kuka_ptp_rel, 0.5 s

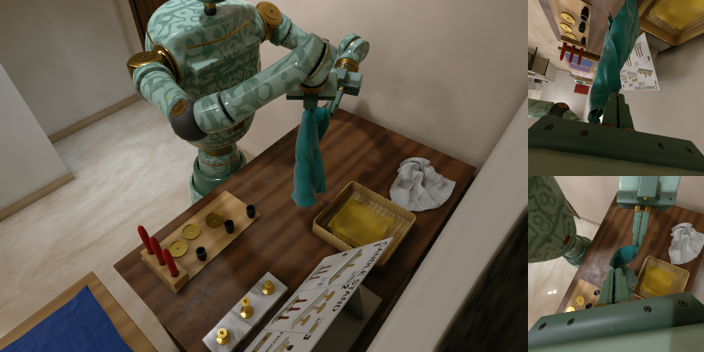R joints 101 20 -62 72 164 -133 165, 494 -54 418, -30 44 -85, 80 59 3, 2. L joints 59 35 -36 114 106 -79 7, 498 47 349, 26 -84 -47, 96 28 2, 2. Torso joints 313. Base. Camera 897 -651 897, -48 50 -72, 74 67 -2

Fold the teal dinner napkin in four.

R: PTP_REL {A1 0.01, A2 -0.04, A3 -0.01, A4 -0.06, A5 -0.01, A6 -0.01, A7 -0.01}
R: GRIP(3.2)
L: PTP_REL {A1 25.92, A2 -0.86, A3 -9.70, A4 -9.74, A5 18.84, A6 -18.45, A7 11.41}
L: GRIP(0.0)
